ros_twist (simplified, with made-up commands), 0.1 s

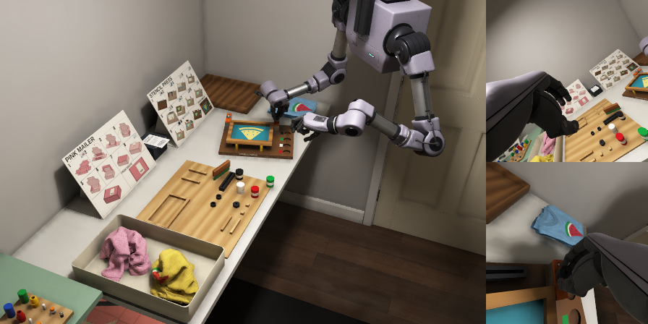R 232 -435 102, 1 -1 -100, -86 -51 -1, 22, tips 15 28 124, 22 65 125, 5 65 125, -12 43 56, -28 40 51. L 434 180 411, 35 -41 -84, -54 65 -54, 40, tips 15 -19 124, 23 -74 126, 5 -74 125, -11 -40 66, -27 -38 59. Base. Camera 1238 1596 1450, -30 -75 -59, -93 37 1

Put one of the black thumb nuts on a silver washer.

right_twist: {linear: {x: 0.000, y: 0.000, z: 0.000}, angular: {x: 0.00, y: 0.00, z: 0.00}}
right_gripper: {position: 0.007}
right_thumb: {thumb_x: 0.000, thumb_y: 0.000, thumb_z: 0.000}
right_index: {index_x: 0.000, index_y: 0.000, index_z: 0.000}
right_middle: {middle_x: 0.000, middle_y: 0.000, middle_z: 0.000}
right_ring: {ring_x: 0.000, ring_y: 0.000, ring_z: 0.000}
right_little: {little_x: 0.000, little_y: 0.000, little_z: 0.000}
left_twist: {linear: {x: 0.000, y: 0.000, z: 0.000}, angular: {x: 0.00, y: 0.00, z: 0.00}}
left_gripper: {position: 0.040}
left_thumb: {thumb_x: 0.000, thumb_y: 0.000, thumb_z: 0.000}
left_index: {index_x: 0.000, index_y: 0.000, index_z: 0.000}
left_middle: {middle_x: 0.000, middle_y: 0.000, middle_z: 0.000}
left_ring: {ring_x: 0.000, ring_y: 0.000, ring_z: 0.000}
left_little: {little_x: 0.000, little_y: 0.000, little_z: 0.000}
cmd_vel: {linear: {x: 0.000, y: 0.000}, angular: {z: 0.00}}
